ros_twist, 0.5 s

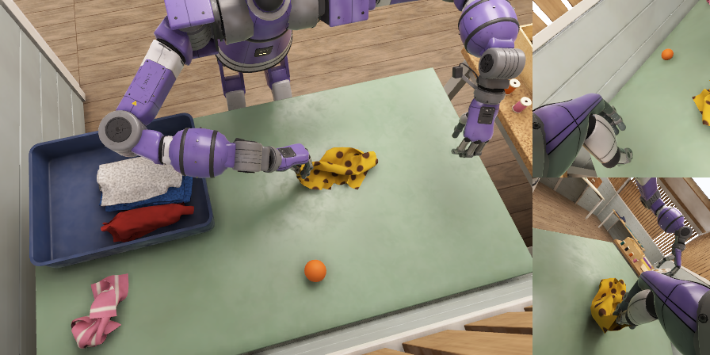R 410 9 112, 20 25 -95, -28 94 19, 0, tips 11 45 125, 21 47 125, 1 50 127, -12 47 122. L 470 427 192, -1 3 -100, -94 35 2, 32, tips 15 -24 124, 21 -70 125, 4 -71 125, -13 -71 122. Base. Camera 766 -184 1040, -36 10 -93, 25 97 1

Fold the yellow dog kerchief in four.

right_twist: {linear: {x: -0.003, y: -0.085, z: -0.067}, angular: {x: 0.05, y: 0.17, z: -0.04}}
right_gripper: {position: 0.000}
right_thumb: {thumb_x: 0.000, thumb_y: 0.000, thumb_z: 0.000}
right_index: {index_x: 0.000, index_y: 0.000, index_z: 0.000}
right_middle: {middle_x: 0.000, middle_y: 0.000, middle_z: 0.000}
right_ring: {ring_x: 0.000, ring_y: 0.000, ring_z: 0.000}
left_twist: {linear: {x: 0.000, y: 0.000, z: 0.000}, angular: {x: 0.00, y: 0.00, z: 0.00}}
left_gripper: {position: 0.032}
left_thumb: {thumb_x: 0.000, thumb_y: 0.000, thumb_z: 0.000}
left_index: {index_x: 0.000, index_y: 0.000, index_z: 0.000}
left_middle: {middle_x: 0.000, middle_y: 0.000, middle_z: 0.000}
left_ring: {ring_x: 0.000, ring_y: 0.000, ring_z: 0.000}
cmd_vel: {linear: {x: 0.000, y: 0.000}, angular: {z: 0.000}}
